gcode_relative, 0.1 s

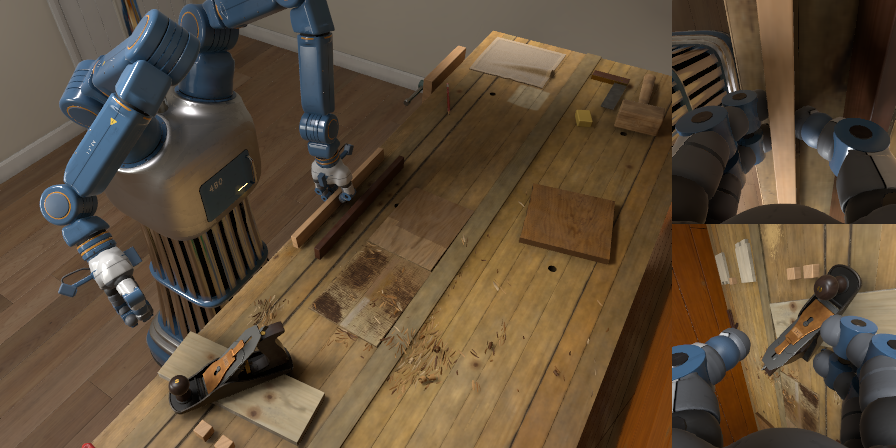R 419 -459 220, 73 -19 -66, -64 16 -75, 48, tips 0 -36 116, 15 34 117, -15 34 117. L 429 134 32, 12 11 -99, 99 0 12, 10, tips 0 16 115, 15 -16 118, -15 -16 117. Camera 1050 -720 1013, -41 56 -72, 83 56 -4

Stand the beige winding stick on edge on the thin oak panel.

T1 G91 G1 X0.0 Y0.0 Z0.0 A0.0 B0.0 C0.0 S48.1
T2 G91 G1 X0.1 Y0.1 Z6.3 A0.0 B0.0 C0.0 S0.0
T2 M100 (index) 0.0 0.9 -0.7
